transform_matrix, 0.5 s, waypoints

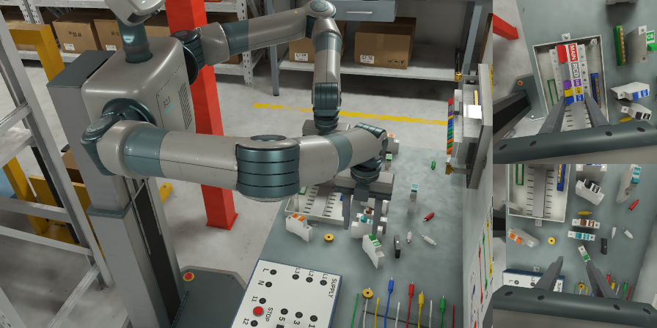R 618 -116 111, -1 1 -100, 99 -10 -1, 58. L 503 148 65, 0 0 -100, 100 -9 0, 44. Base. Camera 624 -988 977, -25 76 -61, 97 24 -9
right matrix: 0.104 0.995 -0.006 0.618 0.994 -0.104 0.008 -0.116 0.008 -0.007 -1.000 0.111; gripper: 0.058
left matrix: 0.094 0.996 0.004 0.503 0.996 -0.094 0.000 0.148 0.001 0.004 -1.000 0.065; gripper: 0.044
base: 0.000 0.000 0.000

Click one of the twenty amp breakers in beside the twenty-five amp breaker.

right matrix: 0.104 0.995 -0.006 0.618 0.995 -0.104 0.008 -0.116 0.007 -0.007 -1.000 0.111
left matrix: 0.103 0.995 -0.004 0.503 0.995 -0.103 0.003 0.148 0.002 -0.004 -1.000 0.066; gripper: 0.058
